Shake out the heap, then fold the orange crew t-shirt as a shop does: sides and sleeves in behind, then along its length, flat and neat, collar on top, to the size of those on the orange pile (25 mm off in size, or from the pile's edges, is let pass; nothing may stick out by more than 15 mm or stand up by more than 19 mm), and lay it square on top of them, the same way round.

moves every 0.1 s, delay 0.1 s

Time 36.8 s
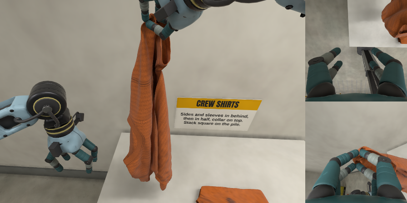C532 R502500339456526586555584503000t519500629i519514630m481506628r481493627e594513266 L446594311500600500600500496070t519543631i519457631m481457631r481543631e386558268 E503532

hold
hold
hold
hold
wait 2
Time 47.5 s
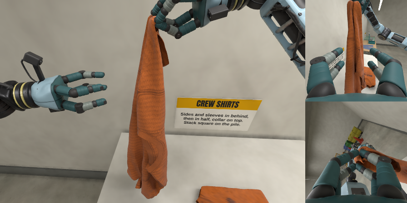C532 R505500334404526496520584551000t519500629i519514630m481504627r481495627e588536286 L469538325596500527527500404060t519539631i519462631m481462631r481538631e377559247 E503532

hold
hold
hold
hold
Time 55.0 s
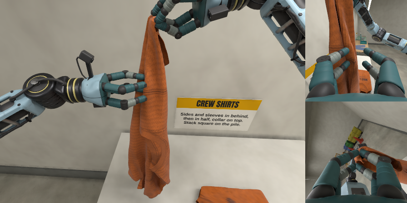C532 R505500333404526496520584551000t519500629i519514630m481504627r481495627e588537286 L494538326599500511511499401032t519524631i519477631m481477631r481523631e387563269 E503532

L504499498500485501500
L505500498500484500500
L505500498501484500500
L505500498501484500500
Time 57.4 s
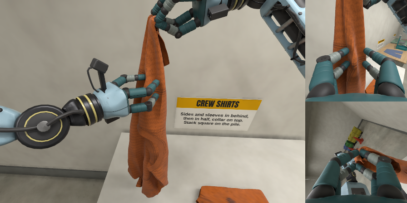C532 R505500334404526496520584551000t519500629i519514630m481504627r481495627e587536286 L499539328574500567567500426032t519524631i519477631m481477631r481524631e397513252 E503532

hold
hold
hold
hold
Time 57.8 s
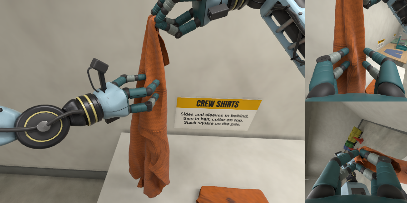C532 R505500334404526496520584551000t519500629i519514630m481504627r481495627e587536286 L499539328574500567567500426032t519524631i519477631m481477631r481524631e397513252 E503532

hold
hold
hold
hold
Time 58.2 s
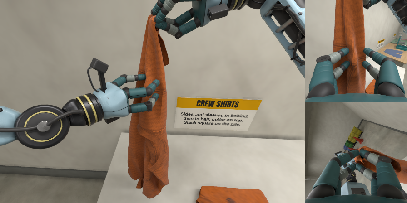C532 R505500334404526496520584551000t519500629i519514630m481504627r481495627e587536286 L499539328574500567567500426032t519524631i519477631m481477631r481524631e397513252 E503532

hold
hold
hold
hold
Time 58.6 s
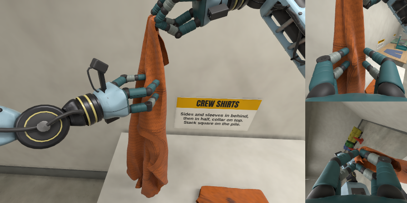C532 R505500334404526496520584551000t519500629i519514630m481504627r481495627e587536286 L499539328574500567567500426032t519524631i519477631m481477631r481524631e397513252 E503532

hold
hold
hold
hold
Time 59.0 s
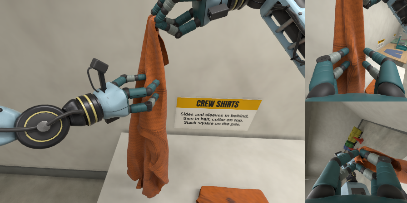C532 R505500334404526496520584551000t519500629i519514630m481504627r481495627e587536286 L499539328574500567567500426032t519524631i519477631m481477631r481524631e397513252 E503532

hold
hold
hold
hold
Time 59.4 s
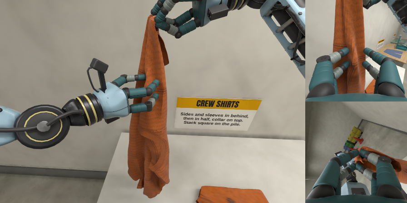C532 R505500334404526496520584551000t519500629i519514630m481504627r481495627e587536286 L499539328574500567567500426032t519524631i519477631m481477631r481524631e397513252 E503532

hold
hold
hold
hold
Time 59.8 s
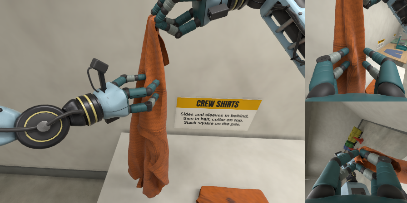C532 R505500334404526496520584551000t519500629i519514630m481504627r481495627e587536286 L499539328574500567567500426032t519524631i519477631m481477631r481524631e397513252 E503532

hold
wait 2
Lt500495500i500504500m500504500r500496500e498504505
L501499499
Lt500495500i500504500m500504500r500496500e497506507
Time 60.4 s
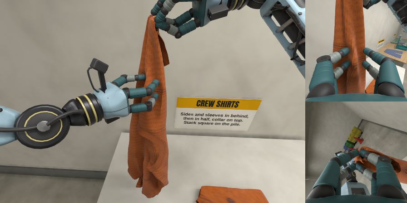C532 R505500334404526496520584551000t519500629i519514630m481504627r481495627e587536286 L499539328574500567567500426028t519522631i519478631m481478631r481522631e397513252 E503532

L502500500t500495500i500504500m500504500r500496500
Lt500495500i500504500m500504500r500496500e498506507
L502499500t500495500i500504500m500504500r500496500
Lt500495500i500504500m500504500r500496500
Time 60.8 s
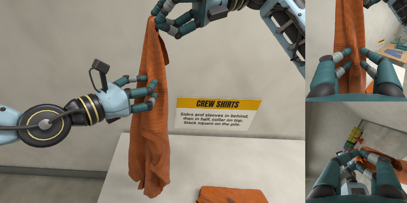C532 R505501334404526496520584551000t519500629i519514630m481504627r481495627e588537286 L499539328574500567567500426017t519516631i519483631m481483631r481517631e396514254 E503532

Lt500495500i500504500m500504500r500496500
Lt500495500i500504500m500504500r500496500
Lt500495500i500504500m500504500r500496500
Lt500495500i500504500m500504500r500496500
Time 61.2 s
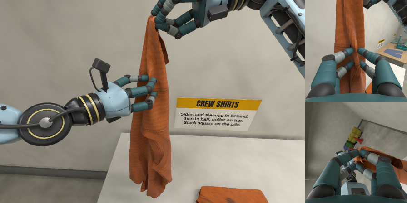C532 R505500334404526496520584551000t519500629i519514630m481504627r481495627e588537286 L499539328574500567567500426007t519510631i519487631m481487631r481513631e396515254 E503532

Lt500495500i500504500m500504500r500496500
Lt500495500i500502500m500502500r500498500
Lt500495500i500499500m500499500r500501500
Lt500497499i500502499m500501500r500499500
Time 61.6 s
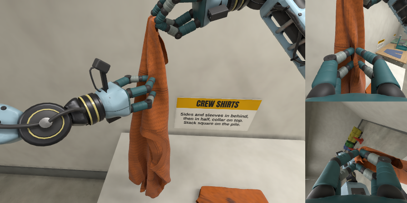C532 R505500334404526496520584551000t519500629i519514630m481504627r481495627e588537286 L499539328574500567567500426001t519505632i519488632m481491631r481510631e396515254 E503532

Lt500488493i500521490m500518491r500482491
Lt500478485i500537477m500534478r500466478
Lt500471477i500544464m500541466r500459466
Lt500470478
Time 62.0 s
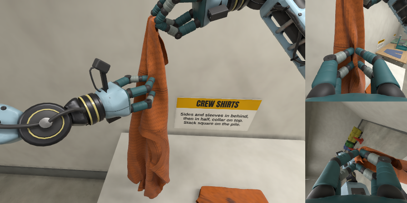C532 R505500334404526496520584551000t519500629i519514630m481504627r481495627e588537286 L499539328574500567567500426000t519505631i519489631m481492630r481508630e396515254 E503532

Li500543465
hold
hold
hold
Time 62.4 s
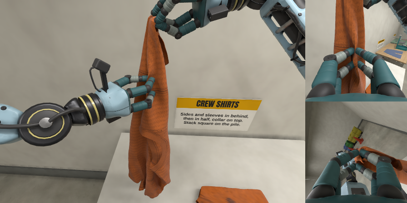C532 R505500334404526496520584551000t519500629i519514630m481504627r481495627e588537286 L499539328574500567567500426000t519505631i519489631m481492630r481508630e396515254 E503532

hold
hold
R504503498
R509507498
R515513497
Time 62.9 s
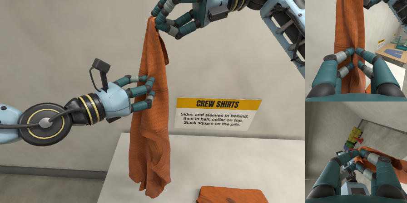C532 R505501334404526496520584551000t519500629i519514630m481504627r481495627e588537286 L499539328574500567567500426000t519505631i519489631m481492630r481508630e396515254 E503532

R520517497
R524521497
R525521497e521515492
R525522497
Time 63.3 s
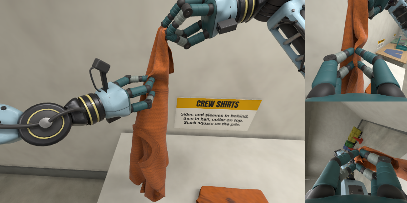C532 R511507333403526496520584551000t519500629i519514630m481504627r481495627e593541285 L499539328574500567567500426000t519505631i519489631m481492630r481508630e396515254 E503532

R524522497
R524522496
R523521497
R520518497
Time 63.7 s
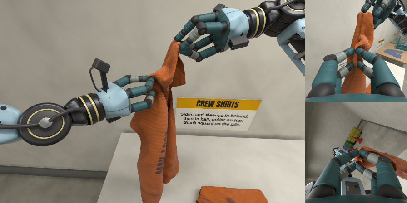C532 R519514333403526496520584551000t519500629i519514630m481504627r481495627e600546282 L499539328574500567567500426000t519505631i519489631m481492630r481508630e395515254 E503532

R515514497
R509509497
hold
hold
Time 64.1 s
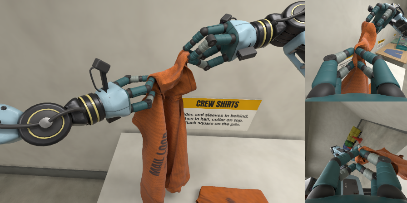C532 R524519333403526496520584551000t519500629i519514630m481504627r481495627e604550279 L499539328574500567567500426000t519505631i519489631m481492630r481508630e395515254 E503532

hold
hold
hold
hold
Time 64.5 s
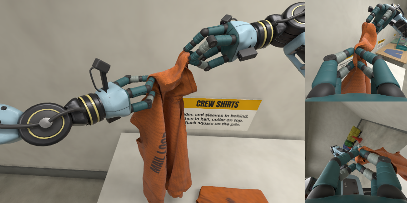C532 R524519333403526496520584551000t519500629i519514630m481504627r481495627e605550279 L499539328574500567567500426000t519505631i519489631m481492630r481508630e396515254 E503532

R499499499
hold
hold
hold
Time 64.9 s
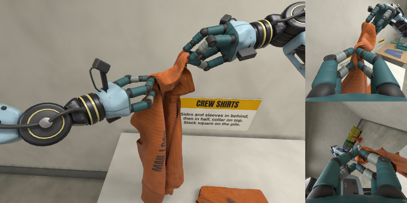C532 R524519333403526496520584551000t519500629i519514630m481504627r481495627e604550279 L499539328574500567567500426000t519505631i519489631m481492630r481508630e396515254 E503532

hold
hold
hold
hold
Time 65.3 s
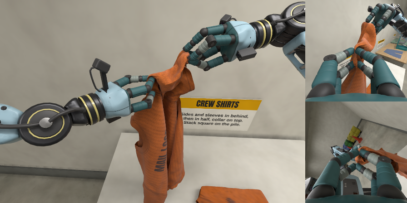C532 R524519333403526496520584551000t519500629i519514630m481504627r481495627e604550279 L499539328574500567567500426000t519505631i519489631m481492630r481508630e396515254 E503532

hold
hold
hold
hold
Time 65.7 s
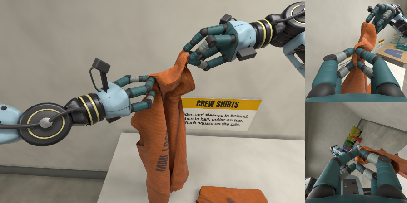C532 R524519333403526496520584551000t519500629i519514630m481504627r481495627e604550279 L499539328574500567567500426000t519505631i519489631m481492630r481508630e396515254 E503532

hold
hold
hold
hold
